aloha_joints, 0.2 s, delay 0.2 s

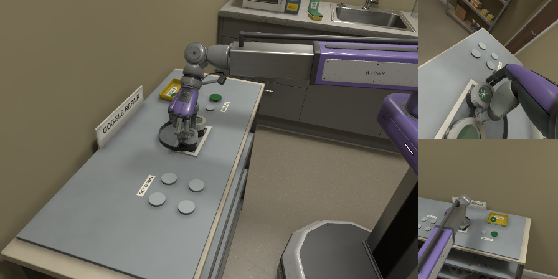R joints 11 85 204 37 -83 -87, 737 -23 907, -1 0 -100, 31 95 -1, 65, tips 15 7 122, 23 87 123, 6 88 123, -9 30 74, -18 31 66. Torso joints 663. Base. Camera 686 752 1467, -2 -80 -60, -100 -2 5
[0.197, 1.491, 0.204, 0.642, -1.445, -1.518, 0.70, 0.015, 0.007, 0.122, 0.023, 0.087, 0.123, 0.006, 0.088, 0.123, -0.009, 0.030, 0.074, -0.018, 0.031, 0.066, 0.663, 0.000, 0.000, 0.000]

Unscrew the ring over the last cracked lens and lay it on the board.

[0.129, 1.480, 0.115, 0.360, -0.929, -0.623, 0.69, 0.015, 0.008, 0.122, 0.023, 0.088, 0.123, 0.007, 0.087, 0.123, -0.008, 0.031, 0.077, -0.018, 0.033, 0.070, 0.663, 0.000, 0.000, 0.000]
